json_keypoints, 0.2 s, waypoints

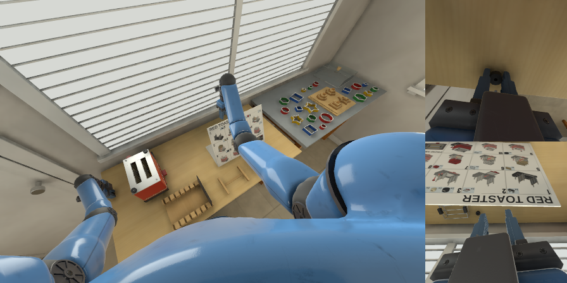R 672 -256 293, 0 0 -100, -44 90 0, 36. L 480 512 16, 0 0 -100, -97 -23 0, 25. Base. Camera 99 -19 914, 54 -15 -83, -27 -96 0
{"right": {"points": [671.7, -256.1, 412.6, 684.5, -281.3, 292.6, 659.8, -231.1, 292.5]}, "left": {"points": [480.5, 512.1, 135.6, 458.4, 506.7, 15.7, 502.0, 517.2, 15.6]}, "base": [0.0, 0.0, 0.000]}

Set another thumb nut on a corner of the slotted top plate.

{"right": {"points": [671.9, -256.4, 412.3, 684.7, -281.5, 292.3, 659.9, -231.5, 292.2]}, "left": {"points": [480.6, 512.4, 155.3, 470.6, 510.1, 35.3, 490.1, 514.6, 35.2]}, "base": [0.1, 0.0, -0.001]}
